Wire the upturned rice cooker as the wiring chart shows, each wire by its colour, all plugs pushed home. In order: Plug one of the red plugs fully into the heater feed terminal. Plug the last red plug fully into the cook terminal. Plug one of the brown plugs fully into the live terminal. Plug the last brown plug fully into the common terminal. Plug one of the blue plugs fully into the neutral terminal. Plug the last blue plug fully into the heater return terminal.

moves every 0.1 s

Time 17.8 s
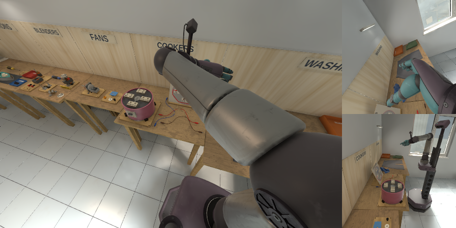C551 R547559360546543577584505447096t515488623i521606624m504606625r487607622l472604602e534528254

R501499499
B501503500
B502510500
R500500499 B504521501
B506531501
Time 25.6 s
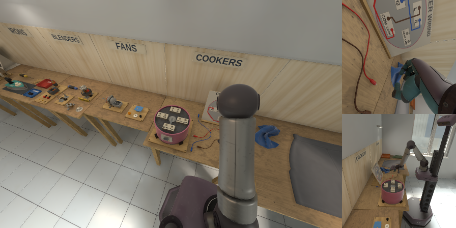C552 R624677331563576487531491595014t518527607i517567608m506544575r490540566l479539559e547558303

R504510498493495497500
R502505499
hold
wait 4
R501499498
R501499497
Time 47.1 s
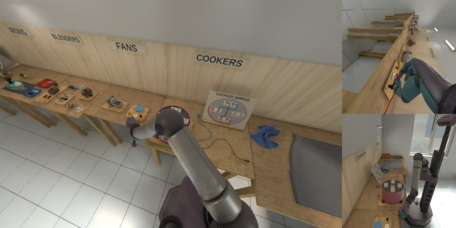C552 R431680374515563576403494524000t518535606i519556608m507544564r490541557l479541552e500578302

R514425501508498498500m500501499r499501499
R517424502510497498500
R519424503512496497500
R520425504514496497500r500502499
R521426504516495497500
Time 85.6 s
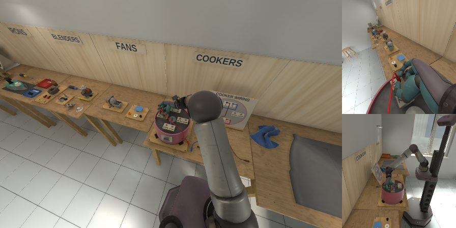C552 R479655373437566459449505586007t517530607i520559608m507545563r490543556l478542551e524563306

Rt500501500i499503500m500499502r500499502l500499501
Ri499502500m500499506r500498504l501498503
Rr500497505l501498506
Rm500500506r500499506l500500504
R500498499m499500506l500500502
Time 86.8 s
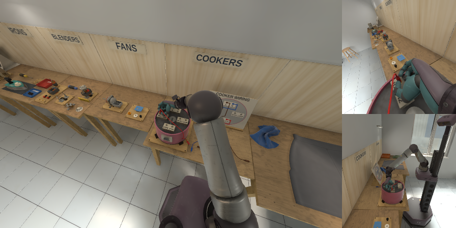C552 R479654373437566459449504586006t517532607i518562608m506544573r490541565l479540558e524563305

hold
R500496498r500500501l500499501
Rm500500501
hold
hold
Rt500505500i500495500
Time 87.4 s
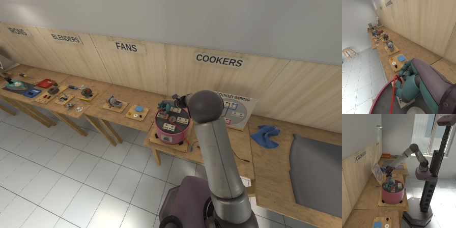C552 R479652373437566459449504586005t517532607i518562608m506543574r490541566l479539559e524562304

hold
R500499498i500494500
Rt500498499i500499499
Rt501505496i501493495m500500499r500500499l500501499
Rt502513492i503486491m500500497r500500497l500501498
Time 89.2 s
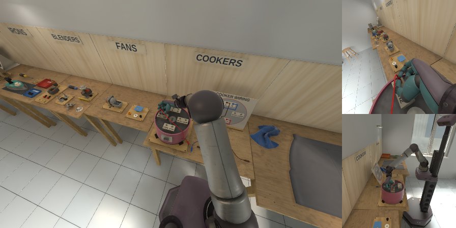C552 R479652373437566459449504586000t518536606i519557608m506544563r490542557l478542551e524562304

R501505499r500501499
R501507498
R501507498
R501507498
R501506498
hold
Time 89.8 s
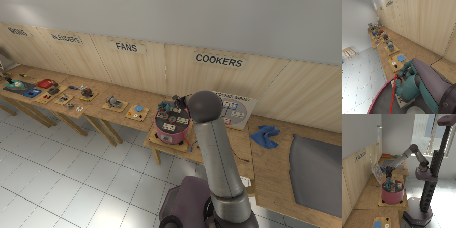C552 R479653373437566460449504586000t518535606i519557608m506545563r490543556l478542551e524563306

hold
R501504498t501514492i503485491
R501502498t500505498i501494498
R501500498t500499500i500501500
R502498498t500497501i500503500
R505495500502501502500t500494501i500506500
R509491502504503504500t499490502i499511500m500499505r500500503l501498502
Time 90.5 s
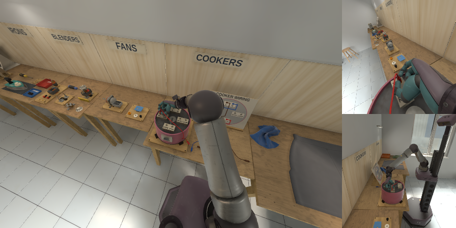C552 R480653373436566460450503586007t518531607i519561608m506545563r490543556l478542551e524562305

R517484503507505508500t499494501i499508500m500498507r500499504l500499503
R523477501509507510500t499497499i499504499m500498508r500498507l501498506
R528471498512510512500m500500506r500499504l500499505
R530467493513513513500m500501505r500500504l500499502
R530467488514515512500r500500502l500500502
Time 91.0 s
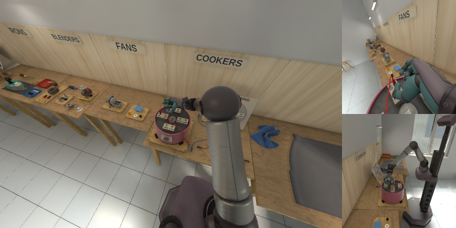C552 R489643374423560479462483591014t517527606i518567607m506543573r490541563l478539557e532556302

R530468483514517511500r500500502
R529470480513518509500r500500502
R529473477512520507500r500500502l501500501
R527477475511521505500r500499501l501500501
R527482473509522503500r500499501e502478467
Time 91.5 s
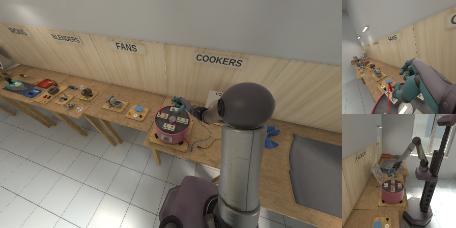C552 R500631367415551512491464593014t517527606i518567607m506543574r490541566l479539559e538545291

R526486472507523501500e499480467
R525490471506524499500
R524495470504524497500
R524499470502524496500
R523504470499524494500
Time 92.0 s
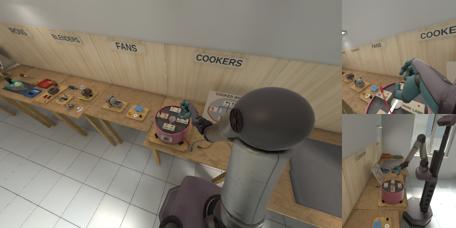C552 R511628357426552543521457588014t517527606i518567607m506543574r490540566l479539559e538537277

R523507470497524493500
R522512470495523492500
R521516471494522491500
R519520472492521490500
R518523473490520490500
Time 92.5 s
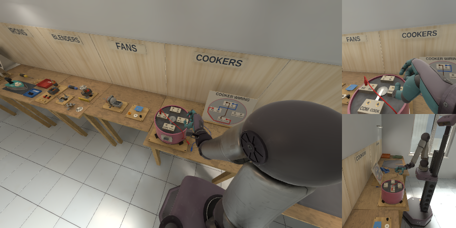C552 R520636345450564559544460580014t517527606i518567607m506543574r490540566l479539559e535534264

R518526474488519490500
R518529474487519490500
R516533476486518489500
R515536477485517489500
R513539479484516489500e473509510
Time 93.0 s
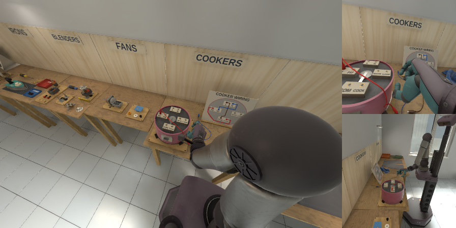C552 R527649336476580555558467574014t517527606i518567607m506543574r490540566l479539559e530534262

R513541481482515490500e471511513
R511543483482514491500
R510545485481513491500
R508547488481512492500
R505548492480511492500
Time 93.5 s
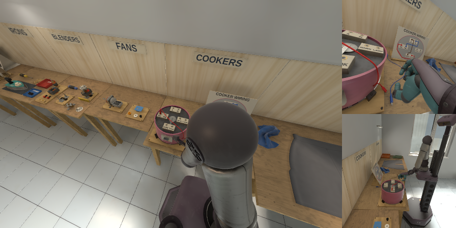C552 R532668329496594534568477569014t517527606i518567607m506543574r490540566l479539559e517541270

R501546497481510494500
R498542501482509495500
R497532504486507496500
R497522505490505497500
R498512504494502498500
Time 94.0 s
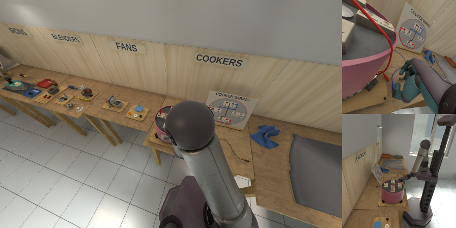C552 R533682330505599514574487566014t517527606i518567607m506543574r490540566l479539559e509549282

R499505502497501499500
hold
hold
hold
R500505503500496501500
R499510507500492501500
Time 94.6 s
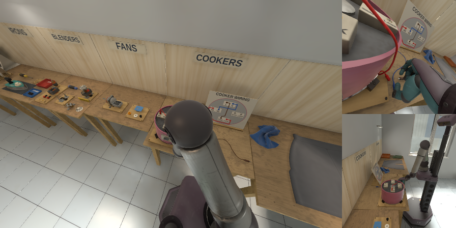C552 R531684329506599512574488566014t517527606i518567607m506543574r490540566l479539559e508551282

R499516511500488501500
R499519513501486501500
R499520512500485501500
R498518511500487501500
R497514508500491501500e499514515
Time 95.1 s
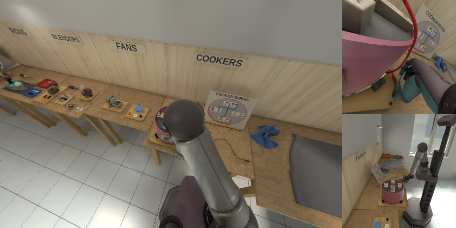C552 R531691336502599512560489579014t517527606i518567607m506543574r490540566l479539559e508557291

R496511506t500505500i500495500e496512510
R497507503e495508505
R498504502
Ri500495500
Rt500501500i501495500
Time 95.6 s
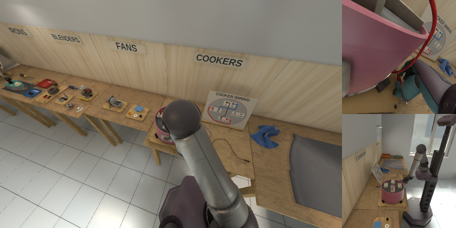C552 R530694338501599513557489582006t517531606i518562608m506543574r490540566l479539559e506560293

R500500500t500501500
Rt500503500i501495500
Rt500504500i500495500
R500500499i500495500
Rt500502498i500498498
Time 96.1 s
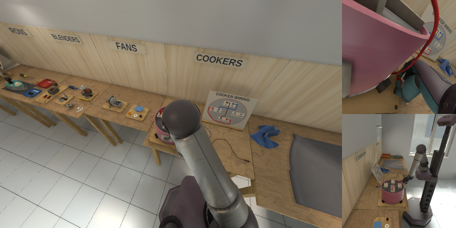C552 R530694338501599513557489582002t517534607i518556609m506543574r490540566l479539559e506560294

Rt501507496i501493495m500500497r500500497l500500498
Rt502512493i503489492
Rt502513493m500500497r500500497l501500497
Rt502514493i503487493m500500497r500500497
Rm500500497r500500497l501501498
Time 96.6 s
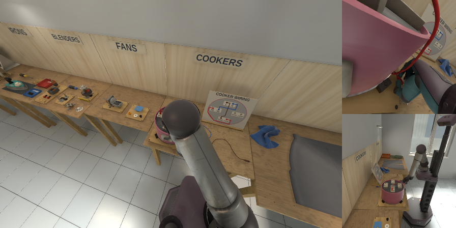C552 R530694338501599513557489582000t518535606i519556607m506544571r490540563l479539556e506560294

Rm500500497r500500497l500500498
Rm500500497r500500497l500500498
hold
Rm500500497r500501497l500501498
R501498499
R501494498501499501500m500500497l500501498
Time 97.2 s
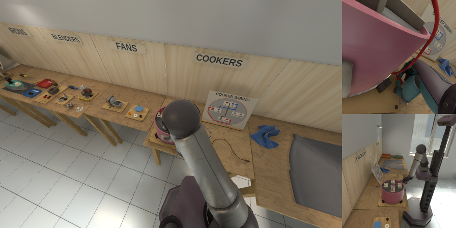C552 R530694338501599513557489582000t518535606i519555608m506544565r490541558l479541553e506560294

R500487498501498502500
R500477496502497505500m500501498r499501499l500501499
R500466494503496508500
R499455491505495511500
R497447489506494514500t501514493r500501499
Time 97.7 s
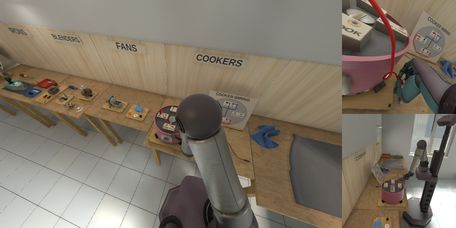C552 R529682336491598517553491584000t518535606i519555608m506545563r490541557l478542551e515550288

R494444489507492517500
R492444491507491519500
R490447493508491520500
R487451496508491520500
R485457499508491519500
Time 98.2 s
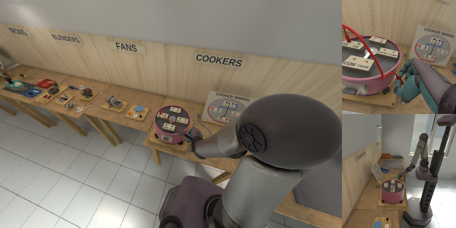C552 R523661333463590524546495589000t517535606i519555608m506545563r490542556l478542551e536535269

R483463502507490519500
R481468505507490519500
R479472509508490520500
R476476513508490521500
R473480516508490521500
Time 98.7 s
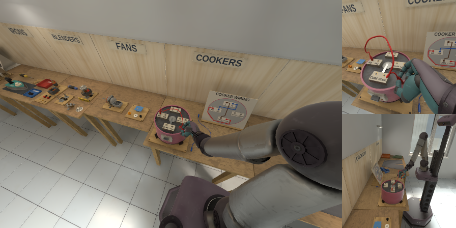C552 R513648337437573526535496594000t517535606i519555608m506545563r490542556l478542551e546533263

R472486519508490522500
R471492521509490522500
R472500522509490521500e511526557
R475506522508490520500e510532560
R481510517507492516500e510532553
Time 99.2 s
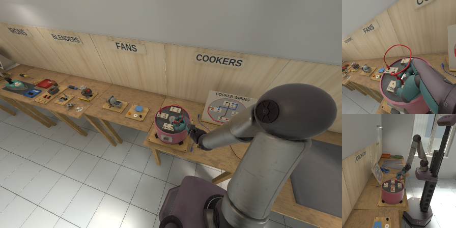C551 R503643347416549523522493597000t517535606i519555608m506545563r490542556l478542551e554538283

R489511510505494512500e510528543
R495508504503497508500
hold
hold
hold
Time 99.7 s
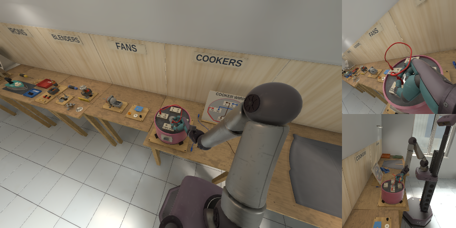C552 R499647348411540520518492598000t517535606i519556608m506545563r490542556l478542551e555547294

hold
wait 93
R499503499499500500500
R499506499
R499508499498500501500
R500507499
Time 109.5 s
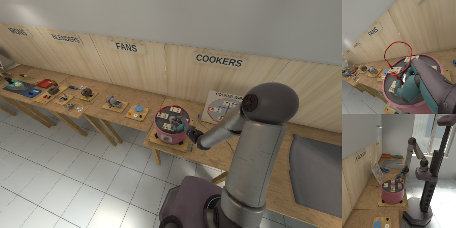C552 R498649349411540519518493598000t517535606i519556608m506545563r490542556l478542551e555548296

R501505499
R501504499
R501503499
R500502498
R500502498
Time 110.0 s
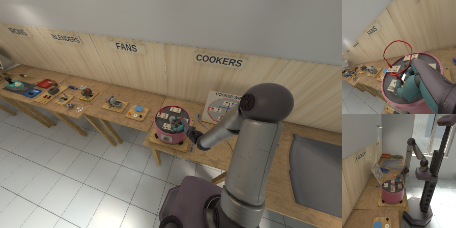C552 R499651349410540519518494598000t517535606i519556608m506545563r490542556l478542551e556550298

hold
hold
hold
hold
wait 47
R500501498
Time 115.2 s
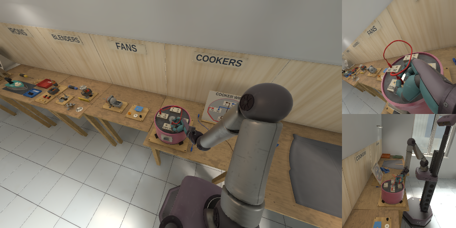C552 R498651349410540519518494598000t517535606i519556608m506545563r490542556l478542551e556550298

R500502498
R501503498
R501504499
R501505499
hold
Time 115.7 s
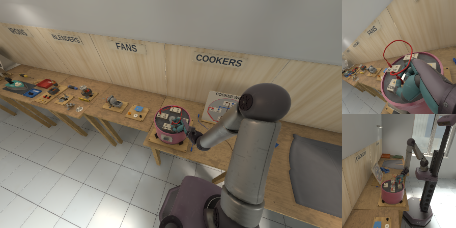C552 R498652349410540519518494598000t518535606i519556608m506545563r490542556l478542551e556551299

R501504498
R501504498
hold
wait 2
R500502498
R500501498i503486492r500501500
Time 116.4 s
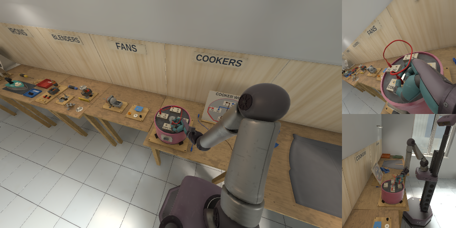C552 R498653348411540520519494598000t519536605i519555608m506545563r490542556l478542551e555552298

Rt500510495i502491494m500500503r500500501l501499501
R501500498t499503499i500499498m500499506r500499506l501499504
Rt499497501i499505500m500499510l500499505
R501499499i499506500m500499509r500498508l500499504
Rt499496501i499505500r500499505
Rr500499503l500500502
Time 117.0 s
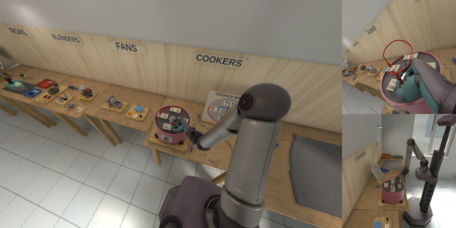C552 R499652349410540519518494598005t518533606i518562608m506543574r490540565l478540556e556551299

R500499498t500499500i500501500r500500501l500500502
R500499498i500499500r500500501
Rt500501500
Rl500499501
R501499499500500497500
R501498498499500492500
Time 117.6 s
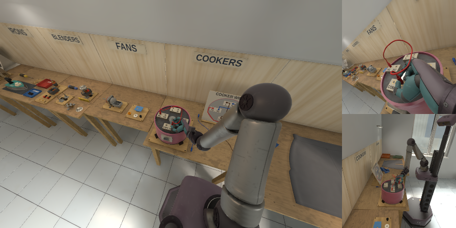C552 R499652349411541519518494598005t518532606i518562608m506543574r490540566l478539559e556551298

R501496498498500487500l501500501
R501495498497500485500
R501496498496500484500
R501497499496500484500
R500497499497500486500
